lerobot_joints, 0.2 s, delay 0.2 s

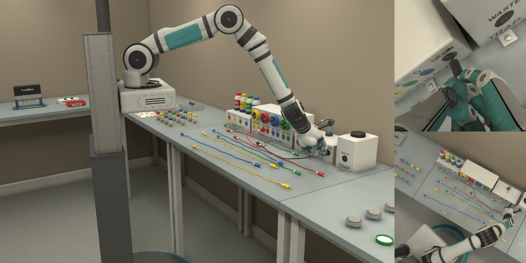R joints 22 62 89 -82 -23 -128, 735 -173 57, 61 16 -78, -76 -17 -63, 19, tips 0 30 93, 11 -1 147, -4 -8 129, 7 -12 111, -8 -2 147. Torso joints 767. Base. Camera -124 -1477 578, 25 93 -27, 96 -27 -3
{"j1.pos": 22.3, "j2.pos": 61.9, "j3.pos": 88.5, "j4.pos": -82.0, "j5.pos": -22.7, "j6.pos": -127.6, "grip.pos": 12, "thumb_x.pos": 0.0, "thumb_y.pos": 30.0, "thumb_z.pos": 92.7, "index_x.pos": 10.5, "index_y.pos": -1.3, "index_z.pos": 147.5, "middle_x.pos": -3.6, "middle_y.pos": -8.5, "middle_z.pos": 129.2, "ring_x.pos": 6.8, "ring_y.pos": -12.0, "ring_z.pos": 111.5, "little_x.pos": -8.0, "little_y.pos": -2.0, "little_z.pos": 147.2, "t1.pos": 767.0, "forward.pos": 0.0, "left.pos": 0.0, "turn_left.pos": 0.0}

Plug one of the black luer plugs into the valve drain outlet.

{"j1.pos": 23.9, "j2.pos": 65.2, "j3.pos": 90.0, "j4.pos": -58.8, "j5.pos": -34.7, "j6.pos": -151.5, "grip.pos": 15, "thumb_x.pos": 0.0, "thumb_y.pos": 26.9, "thumb_z.pos": 97.6, "index_x.pos": 7.7, "index_y.pos": -3.3, "index_z.pos": 146.3, "middle_x.pos": -8.6, "middle_y.pos": -12.2, "middle_z.pos": 122.7, "ring_x.pos": 10.2, "ring_y.pos": -14.5, "ring_z.pos": 104.1, "little_x.pos": -5.3, "little_y.pos": -2.7, "little_z.pos": 146.2, "t1.pos": 767.1, "forward.pos": -0.2, "left.pos": 0.0, "turn_left.pos": 0.0}
